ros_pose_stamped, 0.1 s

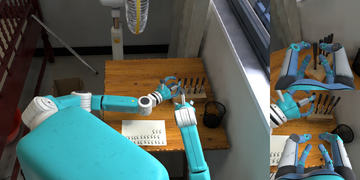R 530 -34 828, 66 33 -67, 9 -92 -37, 29, tips 0 -21 123, 21 0 123, 0 21 123, -21 0 123. L 671 95 798, 99 -16 0, -11 -70 71, 34, tips 0 24 123, 24 0 123, 0 -24 123, -24 0 123. Base. Camera -204 -346 1773, 53 43 -73, 62 -78 0
right_pose: {position: {x: 0.5304, y: -0.0335, z: 0.8278}, orientation: {x: -0.914, y: 0.026, z: -0.355, w: 0.193}}
right_gripper: {position: 0.0293}
right_thumb: {thumb_x: 0.0000, thumb_y: -0.0214, thumb_z: 0.1231}
right_index: {index_x: 0.0212, index_y: 0.0000, index_z: 0.1232}
right_middle: {middle_x: 0.0000, middle_y: 0.0213, middle_z: 0.1233}
right_ring: {ring_x: -0.0215, ring_y: 0.0000, ring_z: 0.1228}
left_pose: {position: {x: 0.6715, y: 0.0947, z: 0.7981}, orientation: {x: 0.672, y: 0.217, z: 0.631, w: 0.322}}
left_gripper: {position: 0.0343}
left_thumb: {thumb_x: 0.0000, thumb_y: 0.0239, thumb_z: 0.1226}
left_index: {index_x: 0.0238, index_y: 0.0000, index_z: 0.1232}
left_middle: {middle_x: 0.0000, middle_y: -0.0238, middle_z: 0.1228}
left_ring: {ring_x: -0.0236, ring_y: 0.0000, ring_z: 0.1232}
base: {forward: 0.0000, left: 0.0000, turn_left: 0.000}

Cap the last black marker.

right_pose: {position: {x: 0.5305, y: -0.0335, z: 0.8282}, orientation: {x: -0.914, y: 0.026, z: -0.355, w: 0.193}}
right_gripper: {position: 0.0288}
right_thumb: {thumb_x: 0.0000, thumb_y: -0.0213, thumb_z: 0.1225}
right_index: {index_x: 0.0211, index_y: 0.0000, index_z: 0.1224}
right_middle: {middle_x: 0.0000, middle_y: 0.0212, middle_z: 0.1234}
left_pose: {position: {x: 0.6437, y: 0.1041, z: 0.8021}, orientation: {x: 0.676, y: 0.240, z: 0.617, w: 0.324}}
left_gripper: {position: 0.0641}
left_thumb: {thumb_x: 0.0000, thumb_y: 0.0409, thumb_z: 0.1226}
left_index: {index_x: 0.0418, index_y: 0.0000, index_z: 0.1232}
left_middle: {middle_x: 0.0000, middle_y: -0.0418, middle_z: 0.1228}
left_ring: {ring_x: -0.0416, ring_y: 0.0000, ring_z: 0.1232}
